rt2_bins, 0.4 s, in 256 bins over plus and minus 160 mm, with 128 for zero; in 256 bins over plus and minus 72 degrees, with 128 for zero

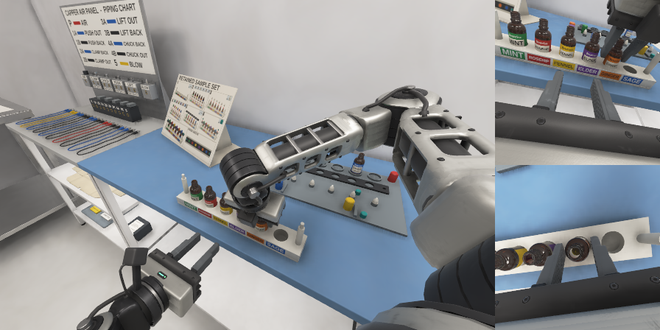R 365 -263 55, 21 -37 -91, -88 -48 -1, 38. L 384 -123 45, 43 -88 -17, -90 -44 0, 41. Base. Camera 113 -50 422, 69 -47 -55, -57 -82 0

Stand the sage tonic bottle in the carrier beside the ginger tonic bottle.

0 128 128 162 127 128 128 167 128 128 128 128 128 128 160 128 128 128
